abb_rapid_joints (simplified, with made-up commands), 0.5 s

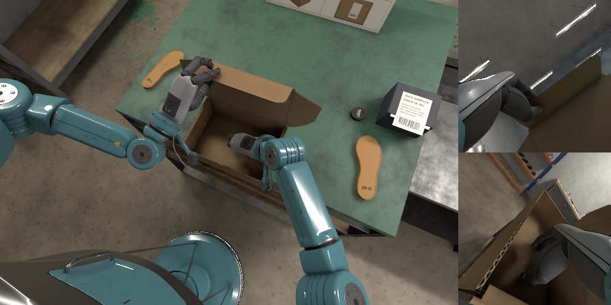R joints 53 21 -58 77 70 -58 -50, 522 -43 18, 18 0 -98, 9 100 2, 60, tips 13 9 124, 21 83 125, 4 84 125. L joints 78 31 -104 110 -44 -80 110, 577 56 268, 93 -17 -32, -32 5 -95, 4, tips 14 -35 124, 20 -51 126, 1 -55 125. Torso joints 360. Base. Camera 309 -160 707, 26 22 -94, 45 -89 -8
T_ROB_R: MoveAbsJ [53.2,21.1,-58.2,76.8,70.3,-58.3,-50.4], v10, fine, tool0;
T_ROB_R: g_MoveTo 59.9;
T_ROB_R: Set_thumb [12.7,8.6,124.2];
T_ROB_R: Set_index [21.1,83.0,124.9];
T_ROB_R: Set_middle [4.3,84.1,125.3];
T_ROB_L: MoveAbsJ [78.4,30.9,-103.6,110.2,-43.7,-79.8,109.9], v10, fine, tool0;
T_ROB_L: g_MoveTo 3.8;
T_ROB_L: Set_thumb [13.7,-34.6,124.2];
T_ROB_L: Set_index [20.3,-51.5,125.9];
T_ROB_L: Set_middle [0.8,-55.4,125.2];
Set_torso [359.7];
Set_base [0.0,0.0,0.0];

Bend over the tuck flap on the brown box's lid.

T_ROB_R: MoveAbsJ [52.3,20.8,-58.1,75.1,71.3,-57.5,-52.4], v20, fine, tool0;
T_ROB_R: g_MoveTo 58.4;
T_ROB_R: Set_thumb [15.4,10.1,124.7];
T_ROB_R: Set_index [21.4,82.9,125.1];
T_ROB_R: Set_middle [4.3,83.5,125.4];
T_ROB_L: MoveAbsJ [80.8,33.5,-101.1,126.1,-34.5,-86.8,99.2], v150, fine, tool0;
T_ROB_L: g_MoveTo 24.8;
T_ROB_L: Set_thumb [15.3,-27.6,124.2];
T_ROB_L: Set_index [21.2,-66.8,125.0];
T_ROB_L: Set_middle [3.2,-66.7,125.2];
Set_base [0.0,0.1,0.0];
